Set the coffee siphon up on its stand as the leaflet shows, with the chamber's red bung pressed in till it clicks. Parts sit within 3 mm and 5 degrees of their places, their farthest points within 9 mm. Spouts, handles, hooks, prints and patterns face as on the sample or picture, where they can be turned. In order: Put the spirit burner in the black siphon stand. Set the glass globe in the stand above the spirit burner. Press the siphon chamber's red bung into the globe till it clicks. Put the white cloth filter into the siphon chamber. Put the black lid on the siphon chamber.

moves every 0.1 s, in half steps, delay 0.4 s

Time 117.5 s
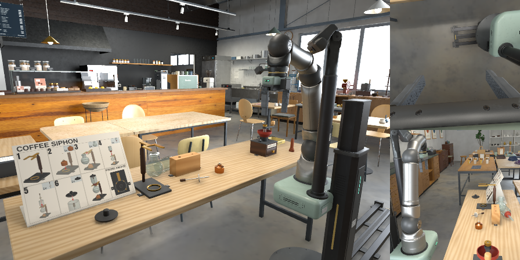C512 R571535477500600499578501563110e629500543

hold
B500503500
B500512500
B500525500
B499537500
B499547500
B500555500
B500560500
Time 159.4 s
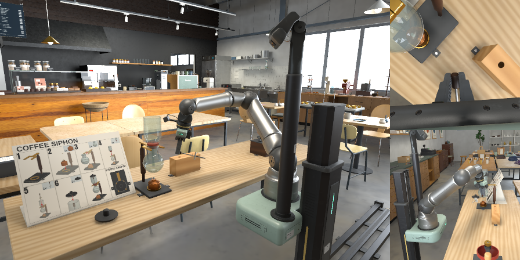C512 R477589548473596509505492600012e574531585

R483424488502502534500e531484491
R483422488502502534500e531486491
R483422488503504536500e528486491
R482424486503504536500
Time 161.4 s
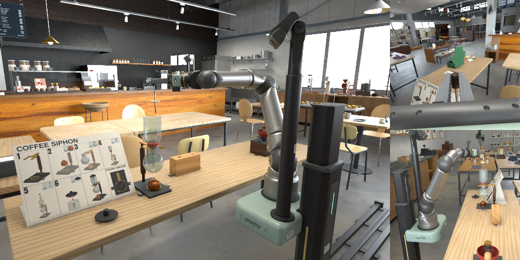C512 R452508527402502522522500598012e582512566

R501520502498500501509
R501542502500500503500
R501562502
R502576499500500500509
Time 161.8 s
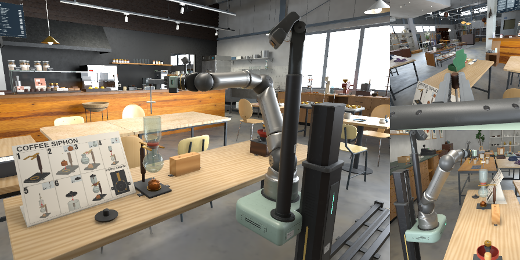C512 R451508526402501522522500598012e581512565

R500584500
R500584500e479514512
R500568500e481512508
R500546500e485510507
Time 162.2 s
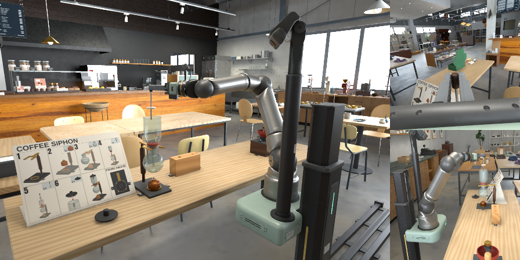C512 R451519526403499522522500597013e579514569

R500532500e488506504
R500526500
R499524498
R500522500
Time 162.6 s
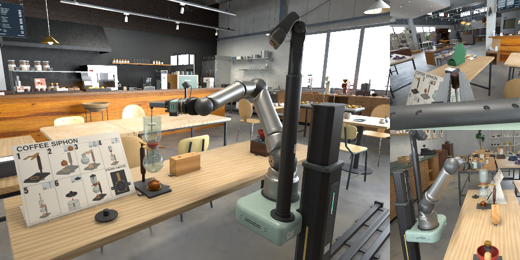C512 R451535526403499522522500597013e575517571

R500518500498500494500
R498514501497500487509
R498510501496500478500
R501510502494500469500
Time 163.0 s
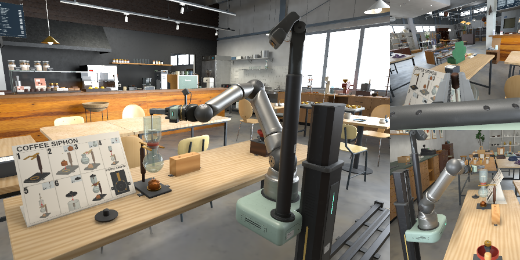C512 R451541526403500522522500597013e572519572

R501510502493500465500
R500508500493500465500
R498508501493500465500
R500508500491500466500
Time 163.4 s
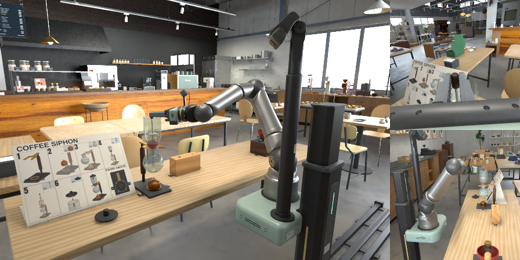C512 R451544526403509522522500597013e574517571

R499510498491500466500
R499510498493500465500
R498510501492500463500
R500510503492500463500
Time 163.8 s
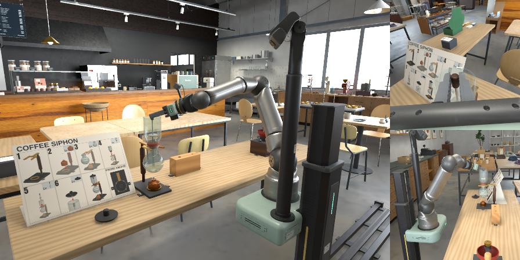C512 R451546526410539521522500597014e577512565

R498512501493500465500
R498512501493502465500
R497510500493502465500
R499510498493500465500
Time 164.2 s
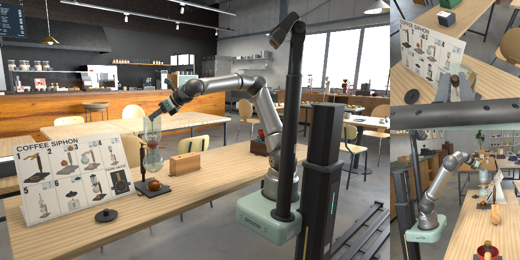C512 R450548526424562517522500597014e570514565

R498512501493500468500
R498510501492500471500e447524491
R500508500494500477500
R500510500498500484500
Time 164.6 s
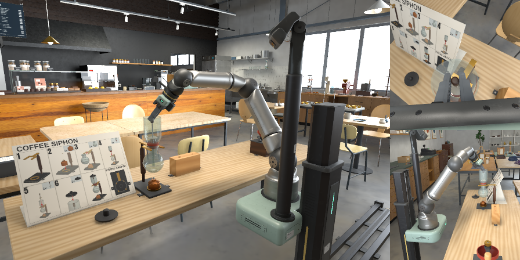C512 R450550526441579514523500597014e562516563

R500510500499500493500
R498512501500500497500
R500508500
R500504500
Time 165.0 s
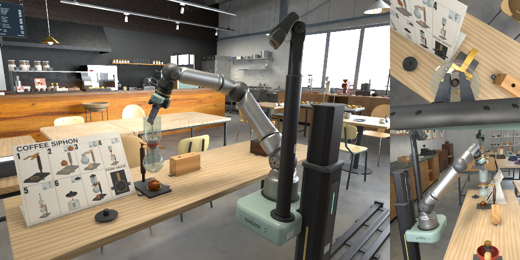C512 R450552526461592509522500597014e550521561

hold
hold
R500504500500500500510
R500504500500500500507
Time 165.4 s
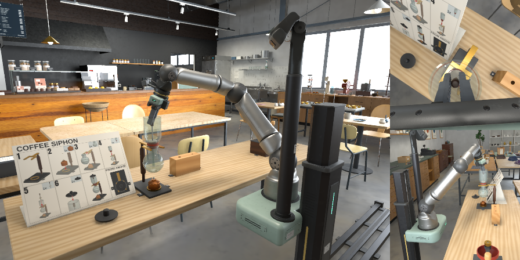C512 R450554526463592509522500597014e550521561

hold
hold
R500496500
R506478498
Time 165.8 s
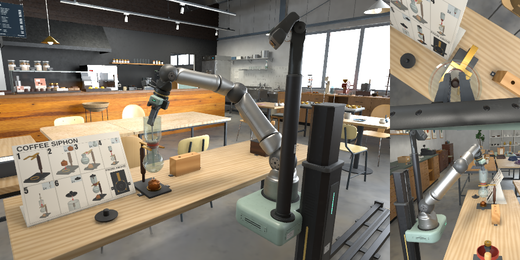C512 R450554526463593508522500598022e550522561

R513460495
R515442486e502486480
R509434473e491486469
R487452441e469492451
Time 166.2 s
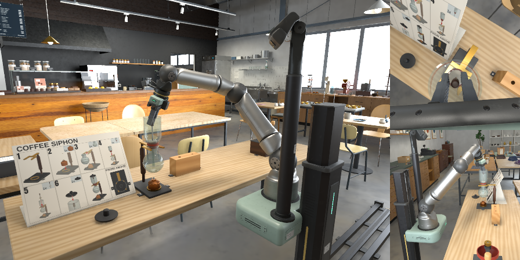C512 R450552526463592508522500598020e550521560

R463478417500502503505e448502437
R450508410501502504500e442512436
R452530413501500504508e447518445
R457554422501500504500e454520460
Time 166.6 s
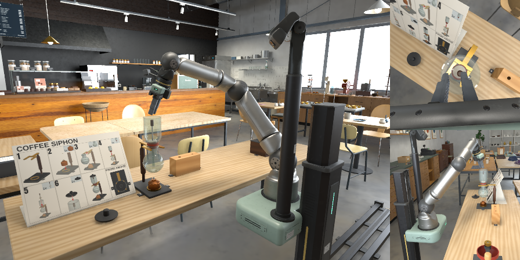C512 R451540519463592508522500598020e548518553

R461568431501502504505e459522471
R466580440501502504500e465524482
R469588448502500506505e467526487
R473592455502500506500e470528491
